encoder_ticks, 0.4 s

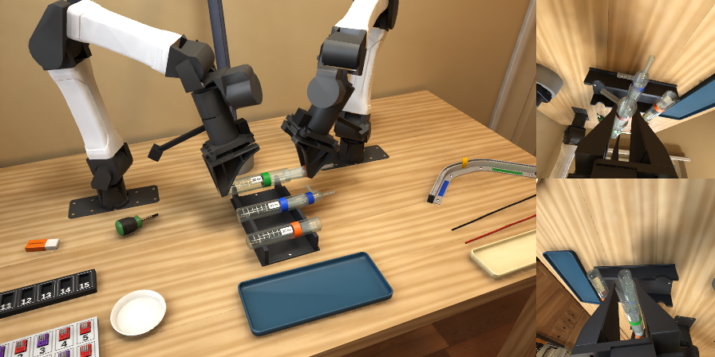R joints 62 -8 116 53 96 -34, 228 -77 108, 24 23 -94, -96 -5 -26, 30. L joints 42 -21 127 51 70 -40, 218 116 104, 4 -50 -86, 100 7 1, 25. Camera 895 -179 617, -77 23 -59, 29 96 -1
2751,1952,3373,2652,3139,1660,30,2523,1806,3496,2629,2842,1590,25

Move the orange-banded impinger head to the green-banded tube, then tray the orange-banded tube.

2751,1952,3373,2653,3140,1660,20,2576,1849,3469,2593,2863,1642,15
